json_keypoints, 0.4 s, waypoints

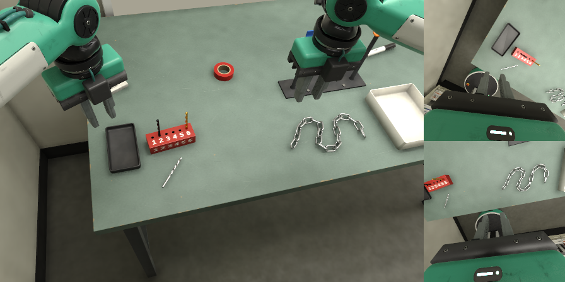R 654 -164 260, 0 0 -100, -2 -100 0, 26. L 690 222 245, -2 -2 -100, 42 -91 1, 24. Camera 303 147 715, 52 -19 -83, -25 -97 6
{"right": {"points": [654.1, -163.8, 379.9, 654.2, -140.9, 259.9, 653.4, -187.3, 260.0]}, "left": {"points": [692.5, 224.3, 364.6, 699.3, 202.2, 244.8, 680.8, 241.8, 244.5]}}

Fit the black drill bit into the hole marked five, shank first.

{"right": {"points": [653.9, -150.0, 377.2, 654.9, -127.0, 257.2, 653.1, -173.4, 257.3]}, "left": {"points": [766.4, 139.5, 280.1, 780.1, 121.4, 160.3, 745.2, 147.6, 160.3]}}
